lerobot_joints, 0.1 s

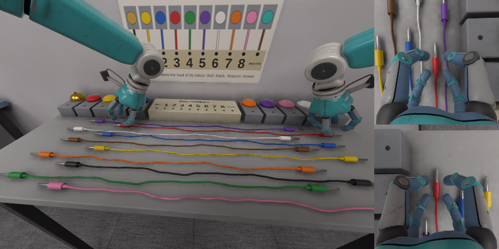R joints 76 54 -102 80 71 -82 -81, 497 -443 40, -4 -56 -83, -66 64 -40, 34, tips 0 -24 123, 23 0 123, 0 23 123, -23 0 123. L joints 87 20 -110 58 85 -83 -82, 549 218 41, 6 56 -83, 76 51 39, 34, tips 0 24 123, 24 0 123, 0 -23 123, -24 0 123. Torso joints 430. Base. Head 0 35. Camera 165 0 279, 82 0 -57, 0 -100 0
{"right_j1.pos": 76.4, "right_j2.pos": 54.2, "right_j3.pos": -101.8, "right_j4.pos": 80.3, "right_j5.pos": 71.2, "right_j6.pos": -81.8, "right_j7.pos": -81.4, "right_grip.pos": 27, "right_thumb_x.pos": 0.0, "right_thumb_y.pos": -23.9, "right_thumb_z.pos": 123.0, "right_index_x.pos": 23.4, "right_index_y.pos": 0.0, "right_index_z.pos": 123.2, "right_middle_x.pos": 0.0, "right_middle_y.pos": 23.4, "right_middle_z.pos": 123.2, "right_ring_x.pos": -23.4, "right_ring_y.pos": 0.0, "right_ring_z.pos": 123.2, "left_j1.pos": 87.1, "left_j2.pos": 19.8, "left_j3.pos": -109.7, "left_j4.pos": 58.1, "left_j5.pos": 84.7, "left_j6.pos": -82.9, "left_j7.pos": -82.0, "left_grip.pos": 27, "left_thumb_x.pos": 0.0, "left_thumb_y.pos": 23.6, "left_thumb_z.pos": 123.1, "left_index_x.pos": 23.7, "left_index_y.pos": 0.0, "left_index_z.pos": 123.0, "left_middle_x.pos": 0.0, "left_middle_y.pos": -23.3, "left_middle_z.pos": 123.0, "left_ring_x.pos": -23.7, "left_ring_y.pos": 0.0, "left_ring_z.pos": 123.0, "t1.pos": 429.7, "forward.pos": 0.0, "left.pos": 0.0, "turn_left.pos": 0.0, "pan.pos": 0.1, "tilt.pos": 34.9}

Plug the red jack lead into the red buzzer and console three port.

{"right_j1.pos": 74.9, "right_j2.pos": 52.8, "right_j3.pos": -101.9, "right_j4.pos": 78.5, "right_j5.pos": 70.3, "right_j6.pos": -80.6, "right_j7.pos": -81.2, "right_grip.pos": 27, "right_thumb_x.pos": 0.0, "right_thumb_y.pos": -24.9, "right_thumb_z.pos": 123.3, "right_index_x.pos": 23.7, "right_index_y.pos": 0.0, "right_index_z.pos": 123.3, "right_middle_x.pos": 0.0, "right_middle_y.pos": 23.7, "right_middle_z.pos": 123.3, "right_ring_x.pos": -23.7, "right_ring_y.pos": 0.0, "right_ring_z.pos": 123.3, "left_j1.pos": 85.2, "left_j2.pos": 18.3, "left_j3.pos": -110.0, "left_j4.pos": 55.7, "left_j5.pos": 83.6, "left_j6.pos": -81.7, "left_j7.pos": -82.7, "left_grip.pos": 27, "left_thumb_x.pos": 0.0, "left_thumb_y.pos": 23.8, "left_thumb_z.pos": 123.5, "left_index_x.pos": 24.0, "left_index_y.pos": 0.0, "left_index_z.pos": 123.1, "left_middle_x.pos": 0.0, "left_middle_y.pos": -24.1, "left_middle_z.pos": 123.1, "left_ring_x.pos": -24.0, "left_ring_y.pos": 0.0, "left_ring_z.pos": 123.1, "t1.pos": 429.5, "forward.pos": 0.0, "left.pos": 0.0, "turn_left.pos": 0.0, "pan.pos": 0.1, "tilt.pos": 34.9}
